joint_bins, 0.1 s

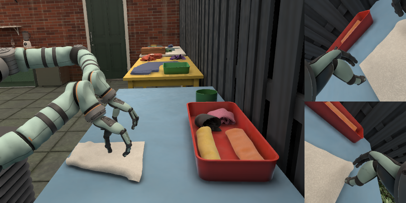R joints 62 26 -34 91 58 -123 105, 619 -124 77, 3 -1 -100, 94 -35 3, 43, tips 13 12 104, 18 67 105, 4 67 105. L joints 97 43 -88 92 74 -77 104, 615 63 77, 4 0 -100, -100 0 -4, 43, tips 13 -11 104, 18 -67 105, 4 -67 105. Torso joints 190. Base. Camera 764 -780 425, -5 96 -29, 100 4 -4

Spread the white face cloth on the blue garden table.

128 128 127 127 127 130 127 136 128 128 128 128 128 128 128 128 128 128 128 128 127 128 129 128 137 128 128 128 128 128 128 128 128 128 128 128 128 128
